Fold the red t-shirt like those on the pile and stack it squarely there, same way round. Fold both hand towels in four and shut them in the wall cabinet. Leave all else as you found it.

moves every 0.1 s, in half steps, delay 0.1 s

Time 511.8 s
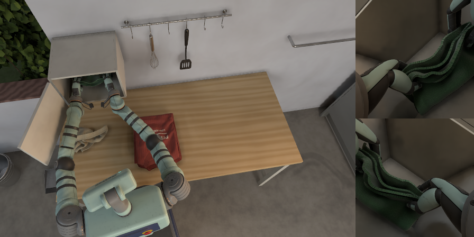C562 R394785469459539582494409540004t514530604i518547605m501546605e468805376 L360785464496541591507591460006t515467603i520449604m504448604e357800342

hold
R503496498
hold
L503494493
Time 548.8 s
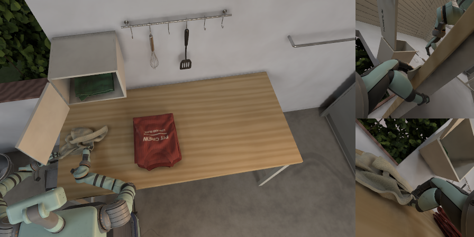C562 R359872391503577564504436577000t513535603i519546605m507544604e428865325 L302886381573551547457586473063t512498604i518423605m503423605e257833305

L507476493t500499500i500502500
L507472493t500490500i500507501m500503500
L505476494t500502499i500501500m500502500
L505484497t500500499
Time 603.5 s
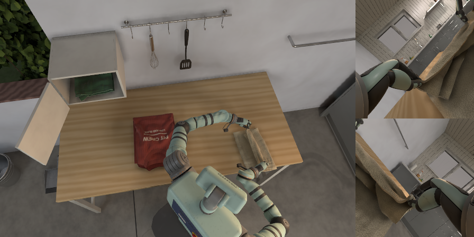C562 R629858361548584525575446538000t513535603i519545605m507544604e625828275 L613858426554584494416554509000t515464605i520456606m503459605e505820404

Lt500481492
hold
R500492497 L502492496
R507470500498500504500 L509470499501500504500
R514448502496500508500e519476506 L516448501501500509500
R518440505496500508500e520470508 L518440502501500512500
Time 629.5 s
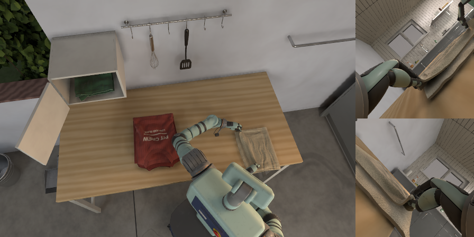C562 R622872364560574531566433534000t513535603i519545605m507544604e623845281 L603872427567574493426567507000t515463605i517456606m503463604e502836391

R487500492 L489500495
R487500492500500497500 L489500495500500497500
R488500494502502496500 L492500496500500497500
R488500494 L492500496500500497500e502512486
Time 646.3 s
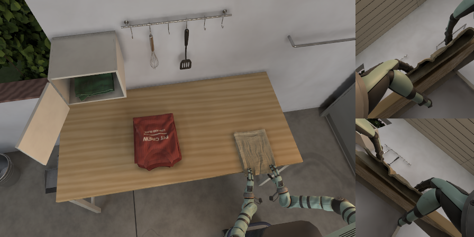C562 R648886362465539585494408539078t512494605i518585605m503585605e718842302 L613886356506539592506592461078t513506605i517415605m503415606e575854255

R500472500509500503500t500502500i500497500m500498500 L500472500510500500500t500498500i500502500m500502500
R500480503512500504500t500503501i500497501m500499500 L500482503511500502500t500497501i500502501m500500499
R498490504514500502500t501514502i500491502m500495500 L501490504512500504500t500486502i500508502m500504500
R495492503514500502500t500503500i500496500e483514485 L501494504514500502500t500496500i501504500m500503500
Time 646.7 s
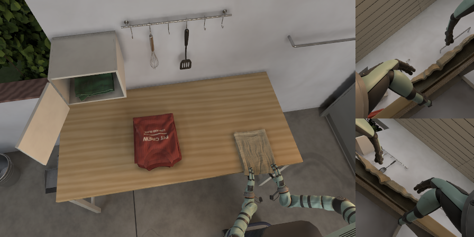C562 R648881363465530588496405531074t512496605i518582606m503584605e717842302 L613881357506531595505595469075t513504605i517416606m503417605e575853257

R498494504513500501500t500504499i500495499m500493500e488520472 L501494504513500501500t500496499i501505499m500507500
R500496500t500503498i500495499 L501492502508500501500t499497498i500506498m500504499
R500494497503500500500t500506499i500497499m500493500 L502492499t499494499i500508499m500506500
R500492497t500504500i500496500 L500492497t500498500i500504500m500505500
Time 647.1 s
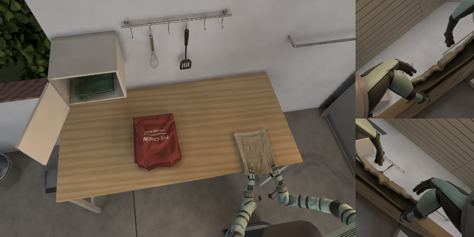C562 R648880363464524590496403524061t513503605i518576605m503578605e716844298 L613880358505524597504597476062t513497605i518423606m503422605e576853260

R500492497t500504500i500495500m500493500 L500492497t500496500i500505500m500508500
R500490497t500504500i500495500 L500492497t500496500i500505500m500510500
Rt500506500i500493500m500493500 L500492497t500494500i500507500m500507500
R500492500t500510500 L500492497t500490500m500505500
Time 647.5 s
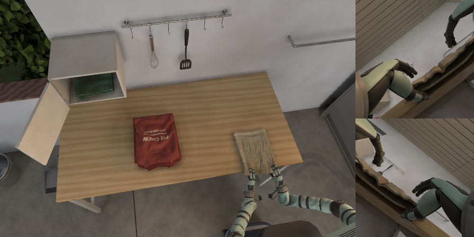C562 R648879363464524590497403524049t513508605i518570605m503571605e717844298 L614879358505524597503597476049t513492605i518430605m503430605e575853259

R500492500t500504500i500495500m500495500 L500492497t500496500i500505500m500505500
Rt500503500i500495500m500495500 Lt500497500i500505500m500505500
R500496497t500501500i500497500m500497500 Lt500497500m500504500
Rt500509498i500494499m500497499 Lt501491498i500505499m500502499
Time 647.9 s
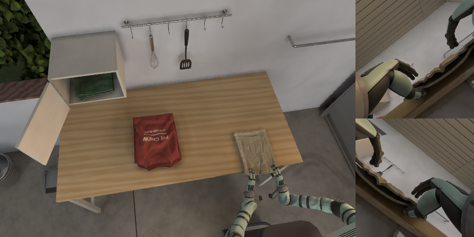C562 R648878363464523590496403524036t513515605i518563605m503564605e717844299 L614878357505524597503597476035t513485605i518438605m503438605e575853258

Rt500501500i500498500m500498500 L500496500t500498500i500502500m500502500
Rt500502500i500498500m500498500 Lt500498500m500501500
R499496498t501512497i500492498m500495499 Lt501488497i500508498m500505499
Rt500501500i500498500m500498500 Lt500499500i500502500m500501500
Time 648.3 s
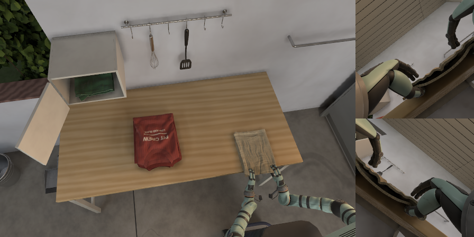C562 R648878363464523590497403524030t513518604i518560605m503562605e718844299 L614878358505524597503597476029t513481604i518440605m503440605e575853258

Rt500507499i500496500m500497500 Lt500492498i500505499m500503499
Rt501514496i500491498m500494499 Lt501486496i500509498m500505499
R500496497t500500501i500499501m500497500 L500496497t499502501i500499501m500500501
Rt500507499i500495499m500496499 Lt500493499i500505499m500503500
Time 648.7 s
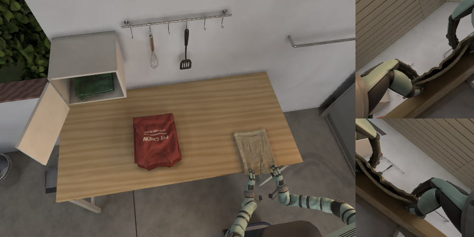C562 R647878363464523590497403524016t513526603i518554605m503557605e717844299 L614878358505524597503597476015t513472603i518447604m503443604e575853258

Rt499492503i500505502m500501501 Lt501487495i499510497m500506498
Rt499497502i500501501m500499501 Lt502479491i499515494m500509497
Rt500501500i500498500m500499500 Lt503478489i499516494m500510497
Rt500499500i500499500m500498500 Lt502482492i500513495m500506499
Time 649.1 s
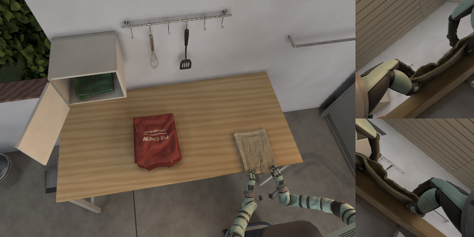C562 R648878363464523590497403524016t513526605i518554606m503555605e718844299 L614878358505524597503597476003t513466601i517452603m503450603e575853258

L500496497t502486494i500511496m500503499
R500496497t500500501i500499500m500498500 Lt502485494i500512496m501504499
R500494497t500503500i500498500m500499500 L499496498t501486494i499511496
Rt501515495i499491497m500496498 Lt501488495i500510496
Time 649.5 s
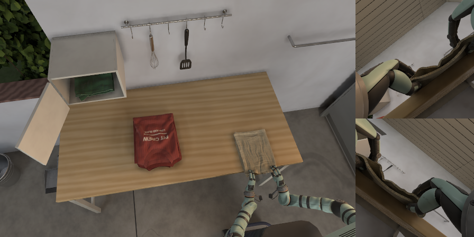C562 R648878363464524590497403524012t513527605i518551605m503553605e718844299 L614878357505524597503597476002t514466602i517452604m504451604e575853258

Rt500504499i500498500m500499500 Lt501490497i500508498m500503500
Rt500500501i500499501m500498501 Lt501489496i500509497m500503499
Rt500501500i500499500m500500501 L500496497t502478490i499516493m500507497
Rt502517493i499488495m500494498 Lt503475487i499519491m500509496
Rt504530484i499479490m501489495 Lt502477488i498517492m500508496
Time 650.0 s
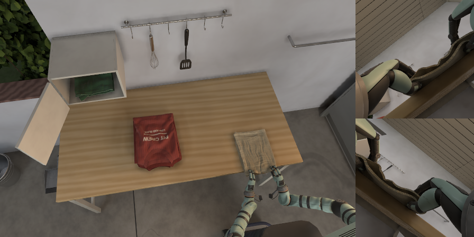C562 R648877363464523590497403524007t513531604i518549606m503551605e718844299 L614878357505524597503597476002t514466603i518452605m504451604e575853258

Rt504530484i499479490 Lt502474486i497519491m500509496
Rt504531482i499478489m501491495 Lt504472483i498521489m501510495
R500496497m500491495 L500494497t503471483i496521489
Rt504531481i499477488m500490495 Li497522488m501511495
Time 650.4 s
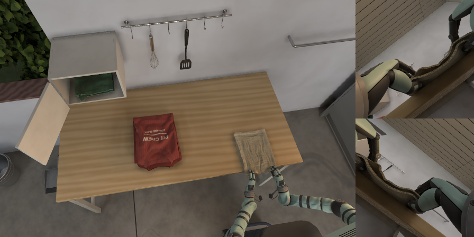C562 R648877363464523590497403524001t514534603i518548605m504548604e718844299 L614878357505524597503597476000t514465603i519453605m503452604e575853258

Ri498477488
Rt504532481 Lt503471482
R500496500
hold
Ri498476488m500489495
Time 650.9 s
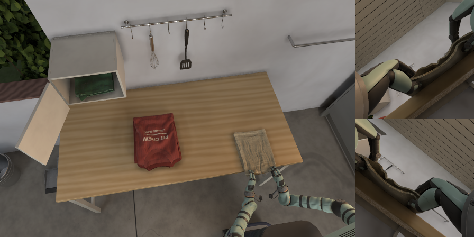C562 R648877363464523590497403524001t514534603i518548605m504548604e718844299 L614877357505524597503597476000t514465603i518452605m504452604e574853258

R500494497 Li498523488
R501476494494500499500 L501478494494500499500
R503456491489500498500i498476487 L501454492489500498500
R504444488489500498500 L501444487488500496500t504470482
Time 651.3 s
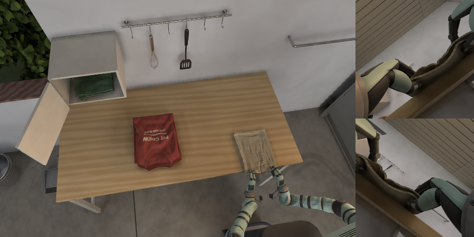C562 R648874362464527590496404527001t514534604i518547605m505547605e723842300 L614875357505527596504596473000t514465603i518453605m504453604e572853254

R502442486489500498500t504533480 L502442486488500496500
R502440486486500498500t504533480 L502440486487500499500
R502436486486498498500 L502436486486500498500e507506458
R502434486486498498500 L502434486486500498500e520506459
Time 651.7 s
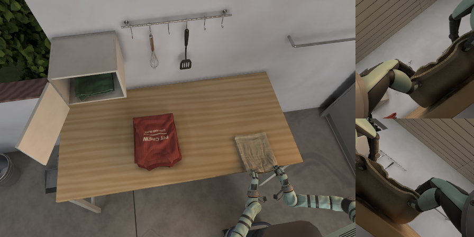C562 R648864360465535587494407536001t514534604i518547605m505547604e731838301 L614864354506536593505593464000t514465603i518453605m504453604e572854246

R502436486486500498500 L501434484486500498500e535508459
R501436484487500499500 L501434484488498496500e525504473
R501436484487500499500 L501434484488498496500e504500492
R503438483486500498500 L503438483487500499500
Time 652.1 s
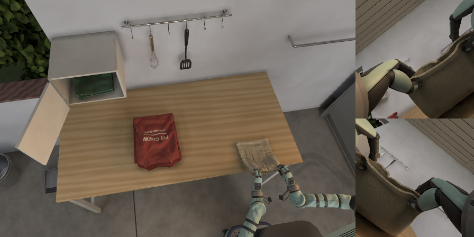C562 R649849356465547581493412547001t514533604i518547605m505547604e739831304 L615849351506547588508588453000t514465603i518453605m504453604e576856238

R502442479489500498500e515486507 L502444479487500499500
R503444476489500498500e510488508 L504444478489500498500
R504444478489500498500e506490505 L504444478489500498500
R504442478489500498500e503492505 L503444476489500498500
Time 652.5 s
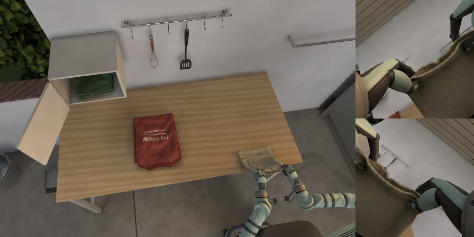C562 R649838353466554577491417555001t514533604i518547605m505546604e741829305 L615838347507554584509584446000t514465603i518453605m504453604e574855239

R504444478489500498500e499494506 L504446478489500498500
R503456481492500499500e497498502 L503458481489500498500
R501472484494500499500e495500503 L501470484493500500500
R501478487494500499500e494502502 L501476487494500499500
